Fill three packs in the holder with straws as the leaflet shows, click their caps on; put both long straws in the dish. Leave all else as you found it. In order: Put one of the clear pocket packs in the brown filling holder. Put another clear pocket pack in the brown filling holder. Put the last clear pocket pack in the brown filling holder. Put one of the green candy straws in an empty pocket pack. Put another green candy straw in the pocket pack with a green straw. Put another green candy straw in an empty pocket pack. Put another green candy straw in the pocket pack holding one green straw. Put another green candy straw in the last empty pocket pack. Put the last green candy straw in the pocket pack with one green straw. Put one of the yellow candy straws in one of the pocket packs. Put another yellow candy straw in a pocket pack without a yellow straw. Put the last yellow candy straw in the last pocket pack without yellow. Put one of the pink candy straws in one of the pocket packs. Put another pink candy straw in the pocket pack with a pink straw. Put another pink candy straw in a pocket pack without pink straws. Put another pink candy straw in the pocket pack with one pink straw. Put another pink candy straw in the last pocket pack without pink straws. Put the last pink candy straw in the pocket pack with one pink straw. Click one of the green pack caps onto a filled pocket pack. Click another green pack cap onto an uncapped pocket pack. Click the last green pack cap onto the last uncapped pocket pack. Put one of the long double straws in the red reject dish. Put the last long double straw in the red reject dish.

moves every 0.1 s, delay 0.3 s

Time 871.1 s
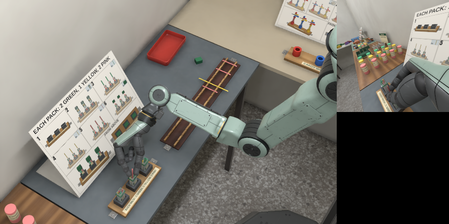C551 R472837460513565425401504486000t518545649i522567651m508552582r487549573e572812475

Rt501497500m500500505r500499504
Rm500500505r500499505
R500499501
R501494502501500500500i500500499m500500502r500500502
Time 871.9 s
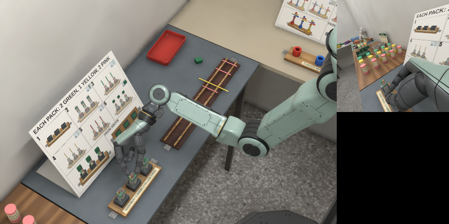C551 R473835461513566426401504486002t519541649i521571650m508552588r487548579e572812475

R528497538513493510500
R529498538514492509500
R528498538514492509500
R528500538514492510500
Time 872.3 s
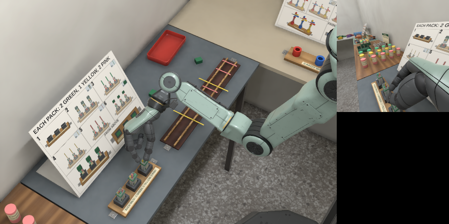C551 R482833474510578438402495479000t519543649i521570650m508552589r487548580e576813477

R529502538514493510500
R530502539514493509500
R529503539514493509500
R529505539515492509500
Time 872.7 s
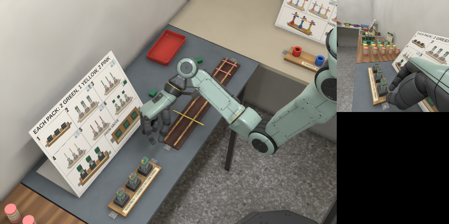C551 R494833492502590457407486467000t519543649i521570650m508552589r487548580e582815479

R529506538515492509500
R529506538514493509500
R529506538514493510500
R529507538515493510500
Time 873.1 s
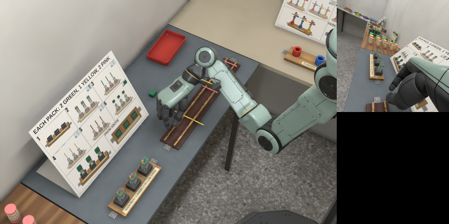C551 R506835510491597477413481454000t519543649i521570650m508552589r487548580e588816481

R529508538515493509500
R529509538514493509500
R529511538514493509500
R529512538515493509500
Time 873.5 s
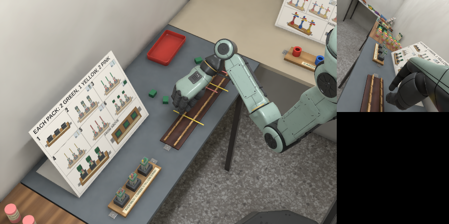C551 R520838529475597499423480439000t519543649i521570650m508552589r487548580e596817483

R529512538515493509500
R529513538515493510500
R528514538514494510500
R526514535513494509500
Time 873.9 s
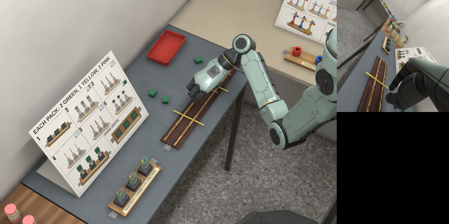C551 R532843547460590515433483428000t519543649i521570650m508552589r487548580e600817486

R523512531512495507500
R516511522509497504500
R509509511505499502500
R503505504
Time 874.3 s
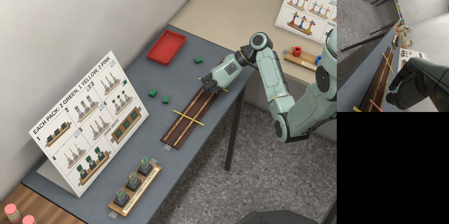C551 R542848561447580526442488420000t519543649i521570650m508552589r487548580e604816490

R500502501501500500500
hold
hold
R500505499
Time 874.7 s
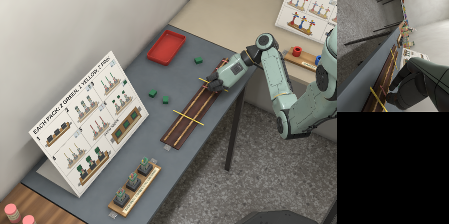C551 R545851566443576530444491418000t519543649i521570650m508552589r487548580e605815492

R500510499
R500511499
R500510500t500501500i500498500
R500507500t501502499i501497499
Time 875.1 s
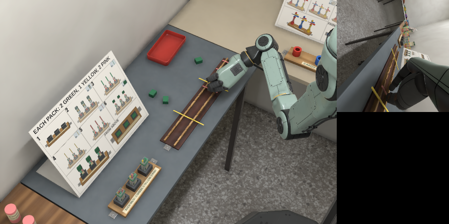C551 R545853566443576531444491418000t519543649i521570650m508552589r487548580e605815492

Rt501504499i501495499m500500497r500500497
R500501499t501499500i500499500m500501500r499500500
Rt501502500i500497500m500500499r500500499
Ri500498499m500500498r500501498
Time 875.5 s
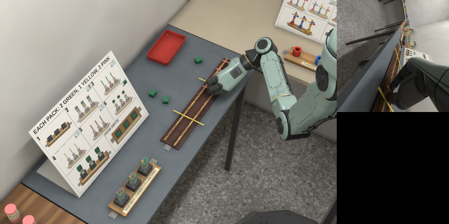C551 R545856566443576531444491418000t519544648i522567650m508552589r487548580e605815492

R500501500t501503500i500497499m500500496r500500497
Rr500500497
Rm500500498r500500498
Rm500500498r500501498
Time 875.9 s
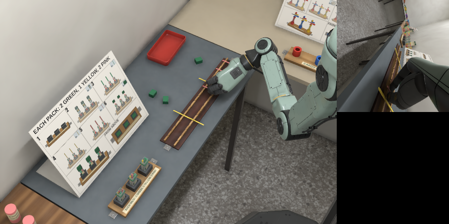C551 R545856566443576531444491418000t519545648i522565650m508552587r487549577e605815491

Rt502503499i501497499
hold
hold
R500495500498500501500
R501488501496500502500
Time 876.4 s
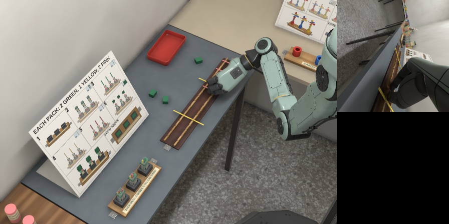C551 R546856566443576531444491418000t518545648i522565650m508553583r486550574e605815491

R501484502496500503500
R501485501496500503500
R500491500
hold
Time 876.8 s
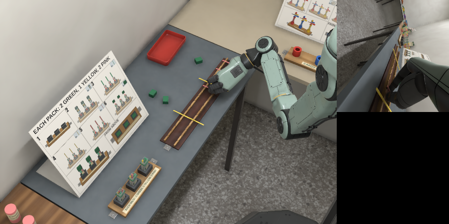C551 R546854566442576529444488418000t520545648i523565650m508553583r486550574e606815492

hold
hold
R497498496498500499500
R492496491496501497500
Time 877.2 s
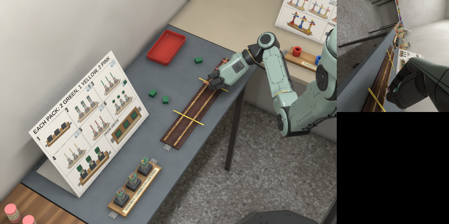C551 R546850566440576526444484419000t520545648i523565650m508553583r486550574e606814494

R484494482493503495500
R478492475490505492500
R474489470488505491500
R472488467487505490500
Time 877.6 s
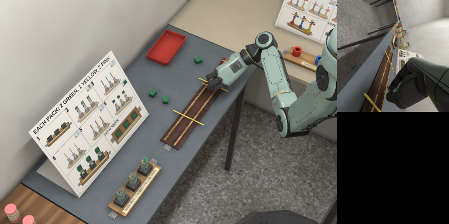C551 R543848563443579523443482420000t520545648i523565650m508553583r486550574e605814493

R471489467487506490500
R471488467487506491500
R471489467486506490500
R471490467486506490500
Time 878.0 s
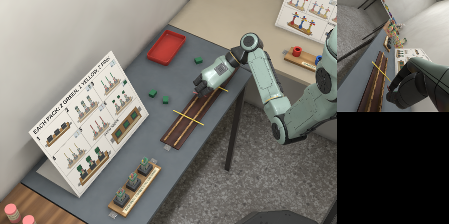C551 R532844549457590512433478429000t520545648i523565650m508553583r486550574e601816488

R470490467486506491500
R470490467486505491500
R471490467486505490500
R471491467487506490500
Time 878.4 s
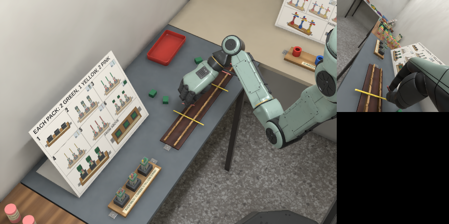C551 R520840534473596496423476441000t520545648i523565650m508553583r486550574e596816486

R471492467487506490500
R471491467486506491500
R471491468486507491500
R472492468486507490500
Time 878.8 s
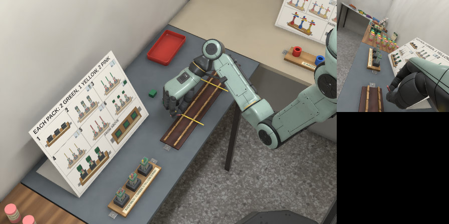C551 R507836518488597478415479453000t520545648i523565650m508553583r486550574e589815485

R472493468486506490500
R471493467487506491500
R471493467487506491500
R472494467487506490500
